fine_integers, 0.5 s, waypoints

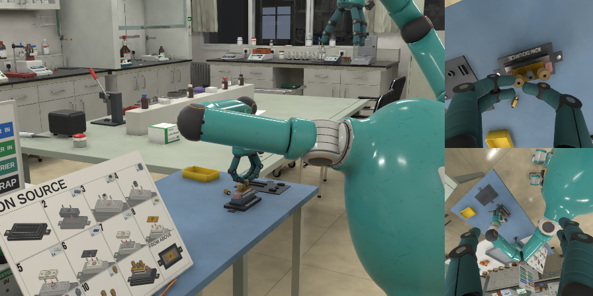R 283 64 507, -3 26 -97, -99 -14 -1, 126, tips 0 -75 146, 12 74 147, -12 74 147. L 414 311 68, 0 0 -100, -34 94 0, 10, tips 0 14 130, 12 -14 131, -12 -12 131. Base. Camera -1019 911 567, 91 -33 -24, -35 -94 -1
28311,6400,50712,-22330,19271,2837,12610,0,-7489,14558,1152,7364,14674,-1152,7365,14673,41369,31054,6828,5381,-30945,-12,955,0,1363,13025,1152,-1357,13094,-1151,-1248,13078,0,0,0

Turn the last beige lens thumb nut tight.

28328,6381,50709,-22329,19271,2839,12610,0,-7487,14560,1151,7360,14675,-1152,7360,14675,41447,30727,6759,-6450,-30743,-4,0,0,1026,12726,1152,-978,12916,-1152,-925,12895,0,-2,-2
